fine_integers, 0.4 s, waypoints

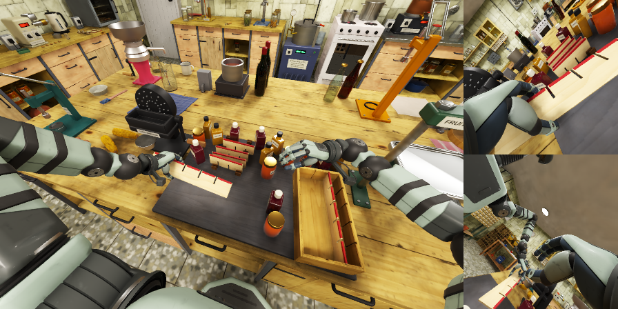R 464 -27 253, -35 75 -56, -24 51 83, 26, tips 13 20 105, 20 59 106, 5 59 105, -8 34 55. L 430 344 116, 15 -11 -98, -99 3 -16, 45, tips 12 -8 104, 20 -69 105, 5 -63 104, -8 -36 48. Base. Head 18 48. Camera 129 25 631, 63 21 -74, 31 -95 0
46391,-2652,25303,5706,-25455,-13475,2624,1259,1996,10462,1964,5884,10551,513,5876,10519,-826,3370,5533,42962,34426,11620,-21480,22277,-2935,4501,1216,-848,10446,2000,-6939,10525,509,-6279,10409,-844,-3557,4751,0,0,0,3155,8373

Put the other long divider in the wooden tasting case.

46337,-2252,25500,5855,-25371,-13420,2615,1272,1971,10465,1962,5890,10549,510,5831,10516,-827,3370,5526,43097,33483,12128,-21120,22748,-3143,3008,1516,-2249,10346,1924,-5990,10418,510,-6262,10368,-843,-3607,4701,7,-9,-3,3155,8372
